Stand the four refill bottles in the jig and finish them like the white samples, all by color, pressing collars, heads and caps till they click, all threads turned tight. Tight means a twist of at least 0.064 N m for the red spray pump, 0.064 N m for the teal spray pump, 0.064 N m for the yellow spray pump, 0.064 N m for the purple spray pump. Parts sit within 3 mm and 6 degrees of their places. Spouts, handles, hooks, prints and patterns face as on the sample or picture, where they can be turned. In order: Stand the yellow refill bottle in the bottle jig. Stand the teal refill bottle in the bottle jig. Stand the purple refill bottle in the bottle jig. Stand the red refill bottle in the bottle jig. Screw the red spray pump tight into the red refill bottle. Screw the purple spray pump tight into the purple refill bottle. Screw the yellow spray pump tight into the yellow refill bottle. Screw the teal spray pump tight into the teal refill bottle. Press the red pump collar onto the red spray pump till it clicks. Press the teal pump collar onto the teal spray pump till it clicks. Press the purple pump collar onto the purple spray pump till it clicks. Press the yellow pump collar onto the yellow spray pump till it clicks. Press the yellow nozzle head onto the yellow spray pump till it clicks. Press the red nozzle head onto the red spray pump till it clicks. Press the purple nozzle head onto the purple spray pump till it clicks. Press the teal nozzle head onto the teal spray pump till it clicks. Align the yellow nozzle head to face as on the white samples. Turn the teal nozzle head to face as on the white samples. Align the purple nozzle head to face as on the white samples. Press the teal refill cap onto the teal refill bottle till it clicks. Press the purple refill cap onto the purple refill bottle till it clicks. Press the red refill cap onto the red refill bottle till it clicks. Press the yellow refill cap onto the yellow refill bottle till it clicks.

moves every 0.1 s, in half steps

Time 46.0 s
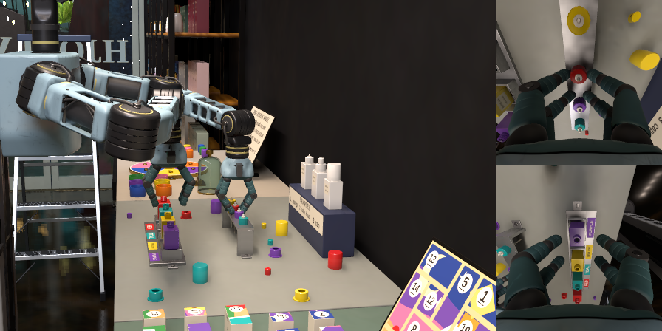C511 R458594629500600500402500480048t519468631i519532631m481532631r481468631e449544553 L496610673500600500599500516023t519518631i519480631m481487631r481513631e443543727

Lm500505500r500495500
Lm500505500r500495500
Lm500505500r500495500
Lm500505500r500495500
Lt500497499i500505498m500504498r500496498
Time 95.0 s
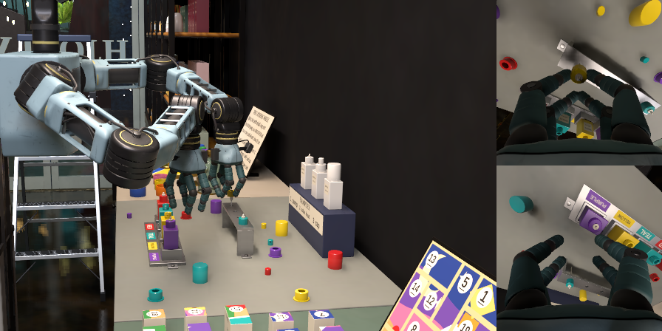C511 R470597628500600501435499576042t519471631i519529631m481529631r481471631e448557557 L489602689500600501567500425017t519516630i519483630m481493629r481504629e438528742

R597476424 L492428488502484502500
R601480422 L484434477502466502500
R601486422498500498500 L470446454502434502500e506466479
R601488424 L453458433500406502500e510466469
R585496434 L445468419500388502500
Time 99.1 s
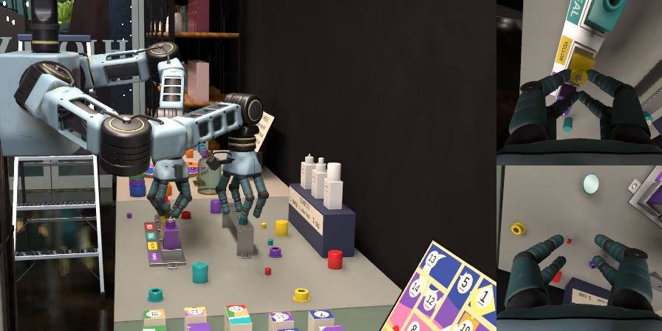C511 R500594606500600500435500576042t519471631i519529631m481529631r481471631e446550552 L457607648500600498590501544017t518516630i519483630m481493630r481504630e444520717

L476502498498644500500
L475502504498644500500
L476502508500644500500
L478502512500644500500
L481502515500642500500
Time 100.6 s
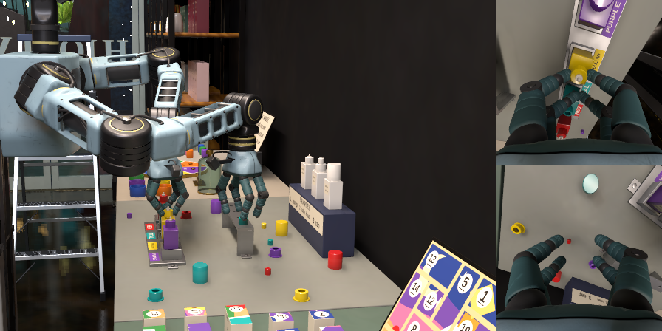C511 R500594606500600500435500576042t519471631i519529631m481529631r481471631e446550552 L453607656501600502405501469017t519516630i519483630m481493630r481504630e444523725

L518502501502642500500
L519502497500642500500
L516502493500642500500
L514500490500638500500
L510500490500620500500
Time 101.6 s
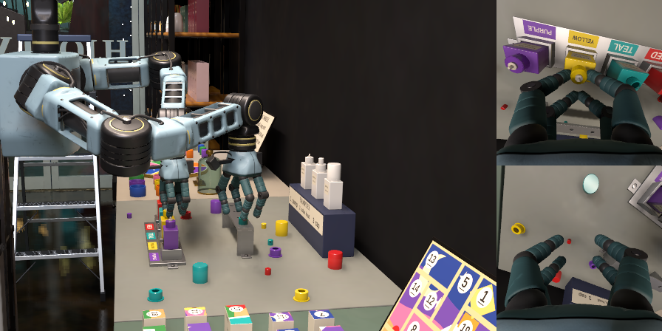C511 R500594606500600500435500576042t519471631i519529631m481529631r481471631e446550552 L459607653502600500465501594017t519516630i519483630m481493630r481504630e444525724

hold
L498500502500500500500t500492497i499513495m500510495r500489494
L497500504500496500500t500497499i500504498m500504498r500496498
L495500507500464500500t500501500i500499500m500499500r500501500
L492500513500424500500t500503500i500497500m500497500r500503500e499494506
L487500514500390500500t500505500i500496500m500495500r500505500e497486504
Re502498502 L483500515500370500500t500512501i500489501m500485501r500518501e495488503
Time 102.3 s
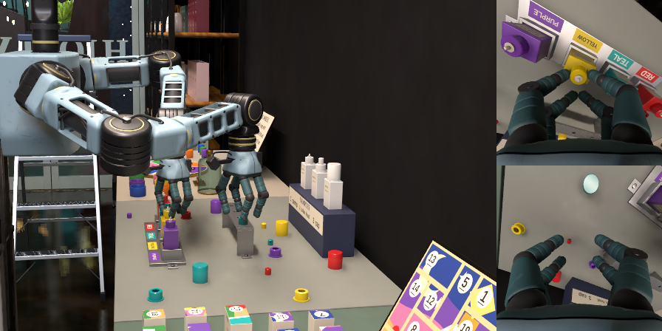C511 R500594606500600500435500576042t519471631i519529631m481529631r481471631e446550552 L458608654502600500434501575024t518519630i519480630m481490630r481507630e444524724

L479500513500362500500t500508501i500492500m500485501r500518501
L476498508500358500500t500503501i500497501r500515501
L475498504500358500500i500501500m500494500
L476498500500358500500t500499500m500497500
L478498496500358500500
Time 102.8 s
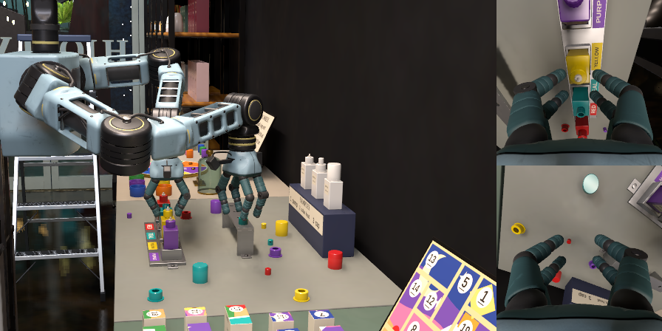C511 R500594606500600500435500576042t519471631i519529631m481529631r481471631e446550552 L453608656501600502403501477036t518526631i519474631m481475631r481525631e444523725

L479500490500358500500
L482500487500358500500
L485498483500358500500e503498482
L489498482500358500500e502492478
L495498481500360500500e502492478
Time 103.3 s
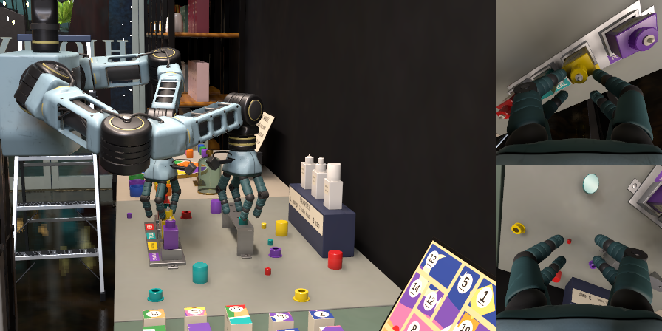C511 R500594606500600500435500576042t519471631i519529631m481529631r481471631e446550552 L450607653498600502475501403036t518526631i519474631m481474631r481525631e444523722

L500500480500360500500e502498480
L503498480500358500500e502504486
L507500483500358500500e502504486
L511498486500358500500e502502488
L514500490500358500500e500494486
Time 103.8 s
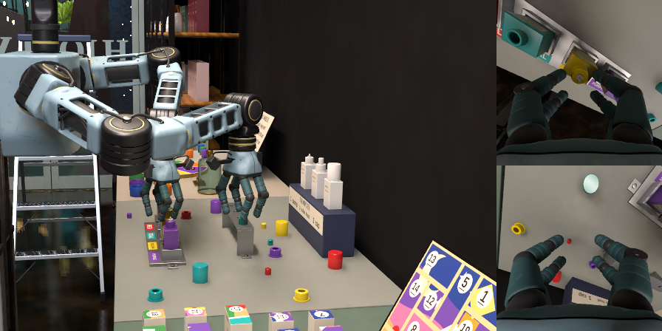C511 R500594606500600500435500576042t519471631i519529631m481529631r481471631e446550552 L451607648498600500566501425036t518526631i519474631m481474631r481525631e444523718

L517498493500358500500e500494490
L519498497500360500500
L520498502500360500500
L519498507500360500500
L516500511500358498500
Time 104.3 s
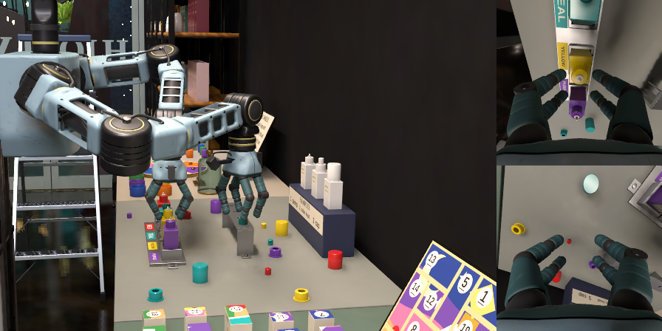C511 R500594606500600500435500576042t519471631i519529631m481529631r481471631e446550552 L456607647499600498594502534036t518526631i519474631m481474631r481525631e444521717

L514500515500358498500
L511498518500362500500
L507498517500380500500
L503498515500406500500
L500500510500444500500
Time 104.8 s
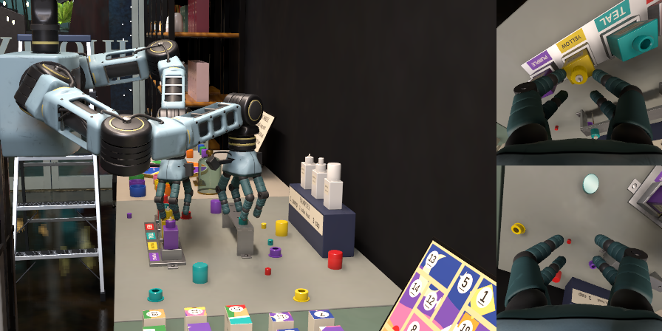C511 R500594606500600500435500576042t519471631i519529631m481529631r481471631e446550552 L459607650501600498525501597036t518526631i519474631m481474631r481525631e444518718

L499498506500474500500
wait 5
L497500504
hold
hold
hold
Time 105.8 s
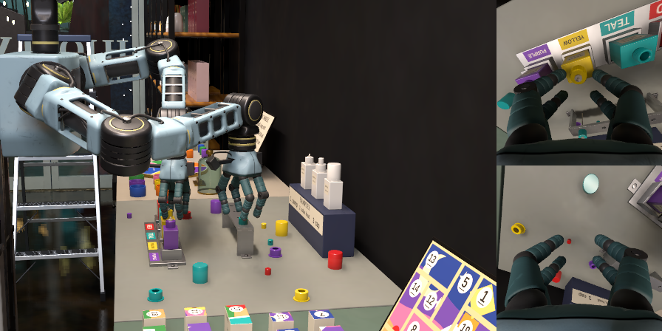C511 R500594606500600500435500576042t519471631i519529631m481529631r481471631e446550552 L459607651501600499514501599036t518526631i519474631m481474631r481525631e444518719

L500498502t500488500i500512500m500511500r500488500
L502498500500502500500m500512500
Lt500488500i500512500m500512500r500487500
Lt500500499i500502499m500501499r500498499
Lt500496497i500509496m500505497r500495497
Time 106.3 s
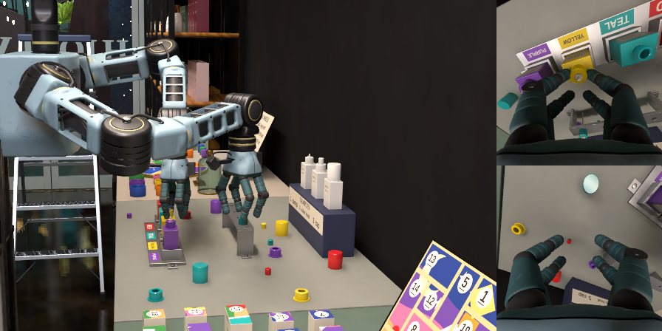C511 R500594606500600500435500576042t519471631i519529631m481529631r481471631e446550552 L460607651501600499515501599019t518517632i519481632m481486631r481513631e444518719

L498500502500506500500t500492496i500516493m500510495r500489494
L496500497500536500500t500490496i500517493m500512495r500488494
L494500491498570500500t500488496i500518493m500511496r500489495
L490500486498606500500
L486500485500626500500
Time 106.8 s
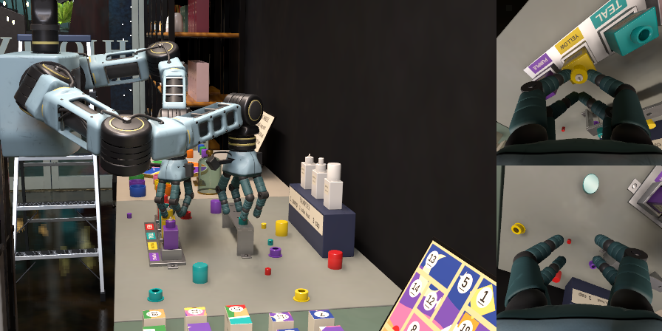C511 R500594606500600500435500576042t519471631i519529631m481529631r481471631e446550552 L459607649500600498548502588017t518516630i519483631m481493627r481506627e444519718

L482500489500638498500e503512492
L479500490500642498500e502506490
L477500494498642500500
L476500498500642500500
L477500504500640500500
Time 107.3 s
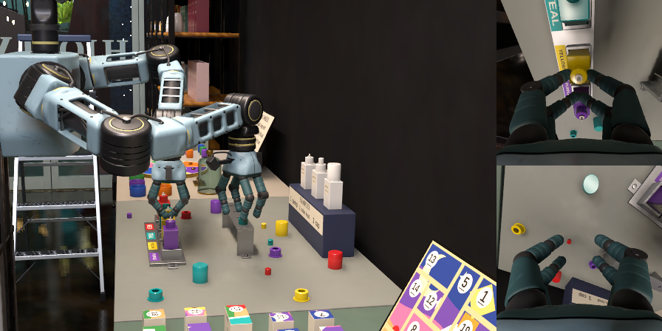C511 R500594606500600500435500576042t519471631i519529631m481529631r481471631e446550552 L455608647499600498600501500017t518516630i519483631m481493627r481506627e444522717

L478500508500642500500
L479500513500642500500
L481500517500642500500
L484500520500642500500
L490500523500642500500
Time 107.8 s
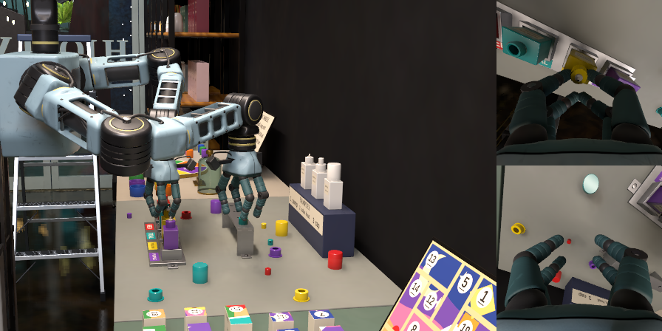C511 R500594606500600500435500576042t519471631i519529631m481529631r481471631e446550552 L451608650498600501546501411017t518516630i519483631m481493627r481506627e444523720

L494500523500642500500
L498500524500640500500e498496514
L504500523500640500500
L508500522500642500500
L513500519500642500500
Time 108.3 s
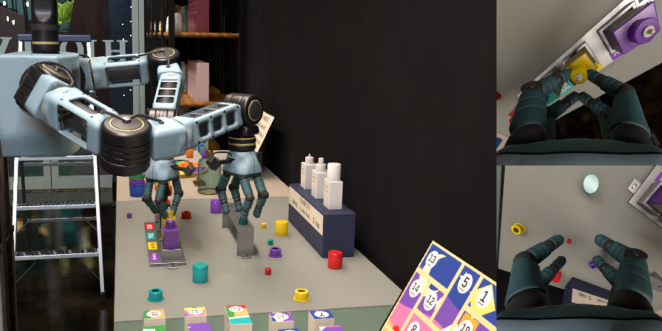C511 R500594606500600500435500576042t519471631i519529631m481529631r481471631e446550552 L451608654499600502443501418017t518516630i519483631m481493627r481506627e444523723

L515500517500642500500
L516500511500642500500
L519500507500642500500
L520500502500640500500
L519500497500640500500e501498494
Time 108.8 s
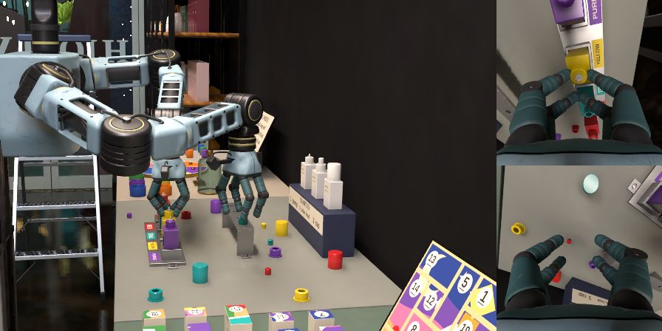C511 R500594606500600500435500576042t519471631i519529631m481529631r481471631e446550552 L456608656501600502401501512017t518516630i519483631m481493627r481506627e444524726

L517500493500642500500e502498490
L516500489500638498500e502502490
L510500488500620498500
L506500489500594500500
L501500494500558500500
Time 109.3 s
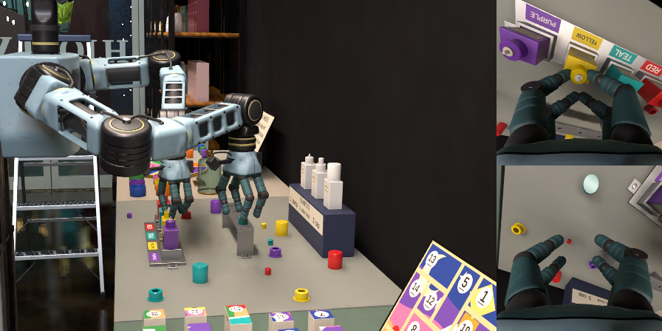C511 R500594606500600500435500576042t519471631i519529631m481529631r481471631e446550552 L459608654502600500454501589017t519516630i519483631m481493627r481506627e444525724

hold
hold
hold
hold
L500498502500502500500t500495499i500510497m500503499r500497499
L497498504500498500500t500501500i500499500m500499500r500499500
